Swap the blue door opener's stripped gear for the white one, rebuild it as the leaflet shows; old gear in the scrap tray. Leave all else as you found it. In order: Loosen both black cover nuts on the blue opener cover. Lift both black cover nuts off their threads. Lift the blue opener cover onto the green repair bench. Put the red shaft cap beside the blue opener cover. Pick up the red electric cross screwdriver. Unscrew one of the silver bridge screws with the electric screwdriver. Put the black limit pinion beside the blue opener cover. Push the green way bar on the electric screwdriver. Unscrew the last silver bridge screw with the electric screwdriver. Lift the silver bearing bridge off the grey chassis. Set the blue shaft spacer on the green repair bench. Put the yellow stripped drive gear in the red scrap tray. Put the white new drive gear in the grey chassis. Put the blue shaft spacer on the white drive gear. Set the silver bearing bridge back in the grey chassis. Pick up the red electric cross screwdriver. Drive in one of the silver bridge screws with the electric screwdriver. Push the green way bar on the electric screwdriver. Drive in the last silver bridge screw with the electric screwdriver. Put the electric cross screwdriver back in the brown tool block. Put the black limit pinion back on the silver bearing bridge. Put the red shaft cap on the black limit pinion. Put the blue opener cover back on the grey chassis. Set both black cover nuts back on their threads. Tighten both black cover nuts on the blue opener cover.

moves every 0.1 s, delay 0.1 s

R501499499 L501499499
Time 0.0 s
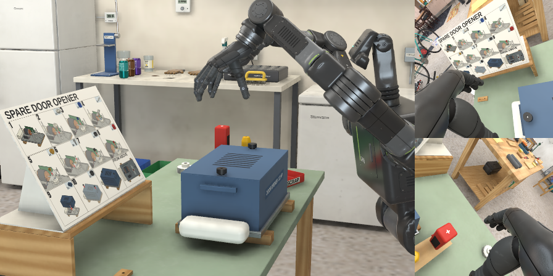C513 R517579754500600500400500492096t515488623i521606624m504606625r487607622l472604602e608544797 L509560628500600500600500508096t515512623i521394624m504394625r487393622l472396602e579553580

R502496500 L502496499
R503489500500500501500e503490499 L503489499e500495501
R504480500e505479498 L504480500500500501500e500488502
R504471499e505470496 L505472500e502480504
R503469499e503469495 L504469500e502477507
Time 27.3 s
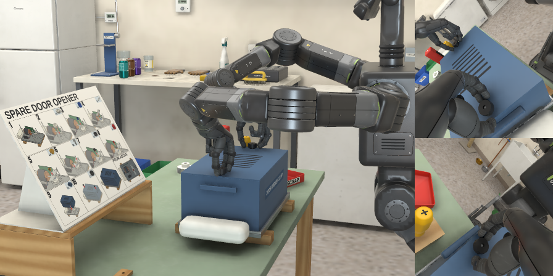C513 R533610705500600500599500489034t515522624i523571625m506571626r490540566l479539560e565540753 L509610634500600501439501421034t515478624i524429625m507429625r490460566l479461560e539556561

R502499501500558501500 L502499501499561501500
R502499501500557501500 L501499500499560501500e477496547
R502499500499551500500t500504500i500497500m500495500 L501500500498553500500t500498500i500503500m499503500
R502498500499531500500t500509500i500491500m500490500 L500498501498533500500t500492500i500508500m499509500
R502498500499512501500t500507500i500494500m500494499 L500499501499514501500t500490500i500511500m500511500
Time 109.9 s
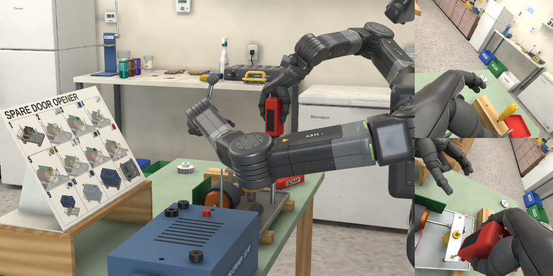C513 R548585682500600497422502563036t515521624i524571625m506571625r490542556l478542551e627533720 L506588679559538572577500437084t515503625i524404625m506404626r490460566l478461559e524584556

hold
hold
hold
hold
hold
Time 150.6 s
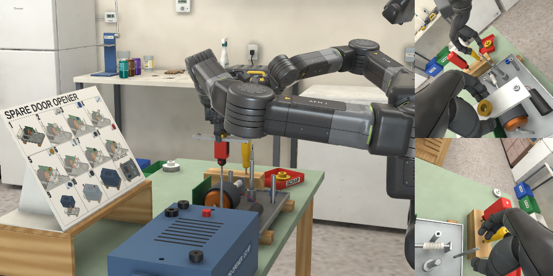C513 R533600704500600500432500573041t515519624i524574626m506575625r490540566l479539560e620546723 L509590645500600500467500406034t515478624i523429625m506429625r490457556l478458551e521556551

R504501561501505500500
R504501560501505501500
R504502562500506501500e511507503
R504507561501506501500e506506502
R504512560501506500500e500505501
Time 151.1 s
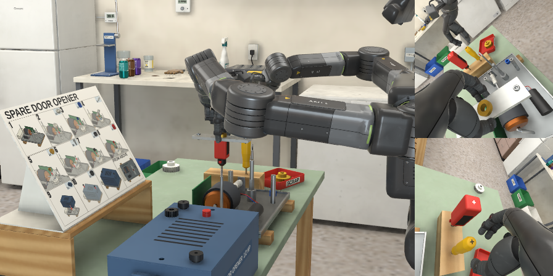C513 R534601734500600499438500579043t514518624i524575626m506575625r490540566l479539560e628551726 L509590645500600500467500406034t515478624i523429625m506429625r490457556l478458551e521556551

R504520558501505500500
R503523556501505500500
R503526554501505500500
R503525551501505501500
R502522543501504501500
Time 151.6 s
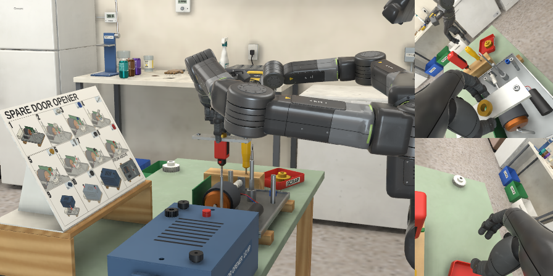C513 R535612766501600500446501584043t514518624i524575626m506575625r490540566l479539560e625556726 L509590645500600500467500406034t515478624i523429625m506429625r490457556l478458551e521556551

R502516532501503501500
R501509517
hold
hold
hold
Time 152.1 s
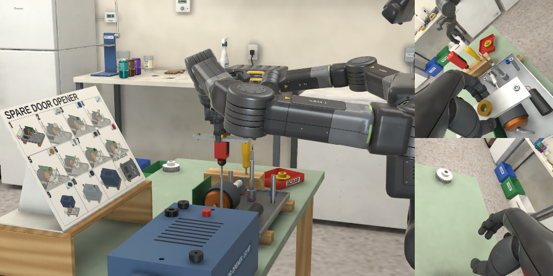C513 R535619778500600500449500586043t514518624i524575626m506575625r490540566l479539560e621559726 L509590645500600500467500406034t515478624i523429625m506429625r490457556l478458551e521556550

R501498499
hold
B500498501
R500498498 B501492506
Lt503466488i498518494 B502484512
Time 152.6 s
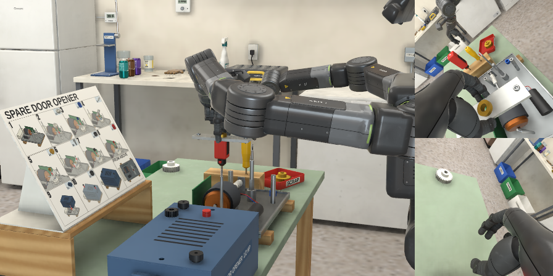C513 R535618778500600500449500586043t514518624i524575626m506575625r490540566l479539560e621559727 L509590645500600500467500406034t515478624i523429625m506429625r490457556l478458551e522556551

B503475519
L501499502 B504466524
B505458530
B506452534
B507447538
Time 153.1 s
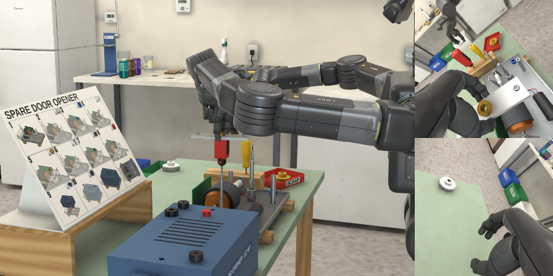C513 R523618785499600500442499582043t514518624i524575626m506575625r490540566l479539560e612559744 L508590651500600500475500403034t515478624i523429625m506429625r490457556l478458551e530556560

B507444541
B508442543
B508439545
B509439544
B508441543
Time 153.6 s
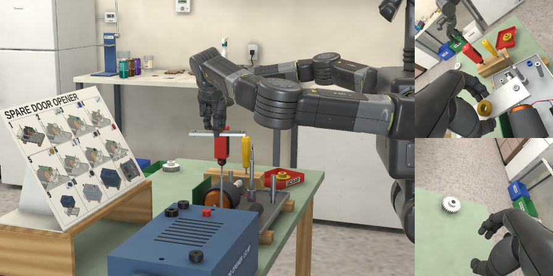C513 R500618797499600500431500572043t514518624i524575626m506575625r490540566l479539560e594559770 L506590662500600500490500401034t515478624i523429625m506429625r490457556l478458551e541556576

B508443541
B507447539
B506452535
B505458530
B504465525
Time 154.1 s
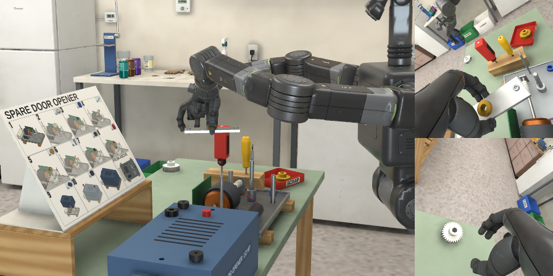C513 R480619805500600500422500562043t514518624i524575626m506575625r490540566l479539560e578558787 L502590672500600500502500400034t515478624i523429625m506429625r490457556l478458551e548556588

B503474520
B502482513
B501491506
hold
hold
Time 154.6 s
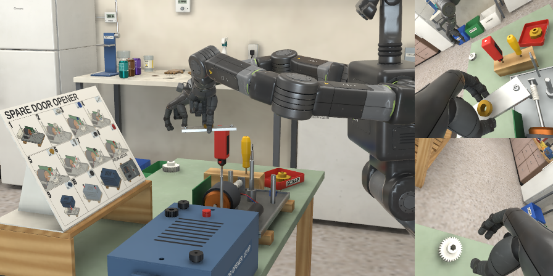C513 R469619808500600500418500557043t514518624i524575626m506575625r490540566l479539560e569558796 L500590676500600500509500400034t515478624i523429625m506429625r490457556l478458551e551556595

hold
hold
hold
hold
hold
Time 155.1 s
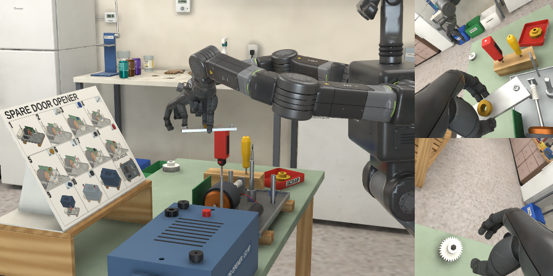C513 R469619808499600500418500558043t514518624i524575626m506575625r490540566l479539560e569559796 L500590676500600500509500400034t515478624i523429625m506429625r490457556l478458551e551556595

hold
hold
hold
R500512497
R498526495
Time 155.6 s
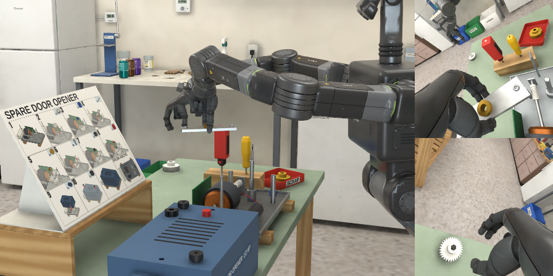C513 R469619808499600500418500558043t514518624i524575626m506575625r490540566l479539560e569559796 L500590676500600500509500400034t515478624i523429625m506429625r490457556l478458551e551556595

R496540492
R495544491
R497541492
R498532494
R500517497
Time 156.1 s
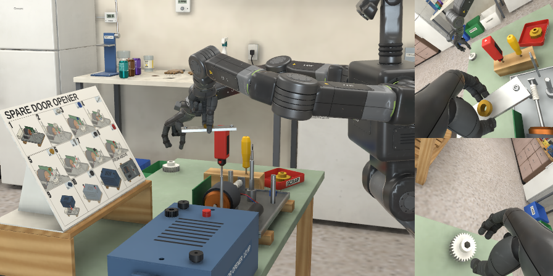C513 R467636805500600500418500557043t514518624i524575626m506575625r490540566l479539560e564565793 L500590676500600500509500400034t515478624i523429625m506429625r490457556l478458551e551556595

hold
R501498499
hold
hold
hold
R497506502
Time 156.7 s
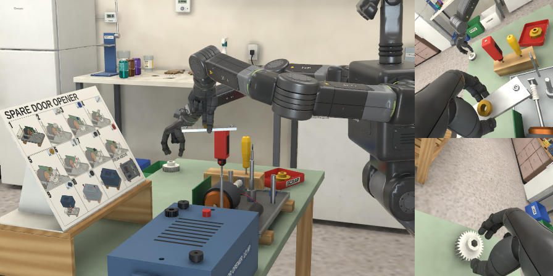C513 R467641804499600500418500558043t514518624i524575626m506575625r490540566l479539560e563567792 L500590676500600500509500400034t515478624i523429625m506429625r490457556l478458551e551556595

R492514504
R492519504
R495517502
R499514501
R501510500t501504500i500497500m500497500
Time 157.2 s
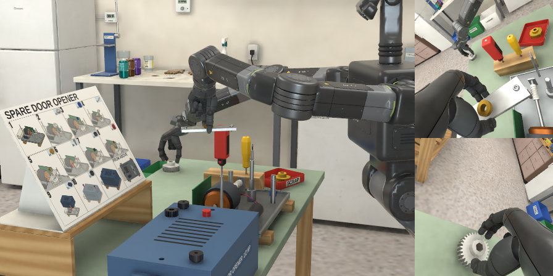C513 R464649806500600500418500558043t514518624i524575626m506575625r490540566l479539560e559573787 L500590676500600500509500400034t515478624i523429625m506429625r490457556l478458551e551556595

R501505499t501509500i500491500m500491500
Rt500513500i500487500m500488500
Rt500511500i500487500m500488500
Rt500504500i500493500m500495500
Rt500504499i499498499m500497499
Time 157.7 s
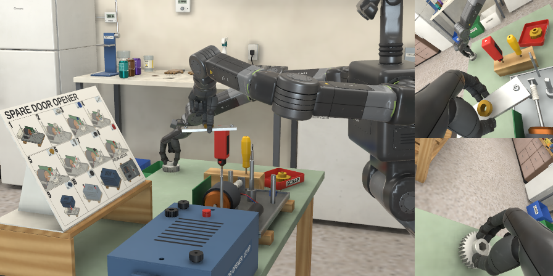C513 R463651806499600500418500558024t515525625i525563626m506565626r490540566l479539560e558574786 L500590676500600500509500400034t515478624i523429625m506429625r490457556l478458551e551556595

Rt501513496i498495498m500495497r500501498l500501498
Rt502521493i498492496m499491495r500500497l501500497
Rt502522493i498490497r500500497l501501497
Rt502522493i499489497m500488496r500500497l501501497
R502497500m500488496r500500497
R502491499r500500497l500500498
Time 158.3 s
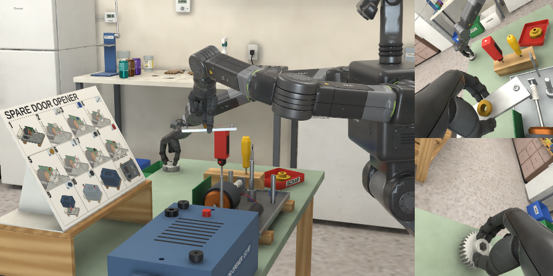C513 R464651806499600500418500558021t515528624i524563626m506565626r490540561l479540555e558574786 L500590676500600500509500400034t515478624i523429625m506429625r490457556l478458551e551556595

R502482497t501518495i498491497m499490496r500500497l500500498
R506470488t501515496i498493498m500491497l500500498
R511462478500499500500r500501497l500501498
R517458467500498500500t501518495i498492497m500490496l500501498
R520458459500497500500t501520494i498491497m500489496e517474515
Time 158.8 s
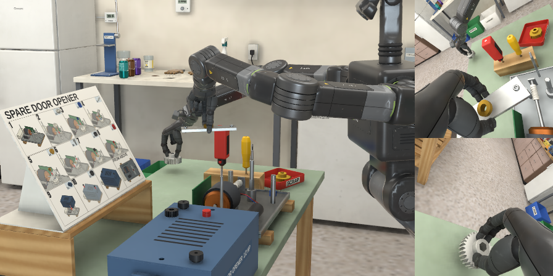C513 R467638799499600500418499557022t515527624i524563626m506565626r490541557l479541552e564566792 L500590676500600500509500400034t515478624i523429625m506429625r490457556l478458551e551556595

R523460455500497500500t502522493i498490496m500488495r499501499l500501499
R523460453500496499500
R523461453500496499500r499501499
R522461453499496499500i499490497r500502499
R523461453499497499500
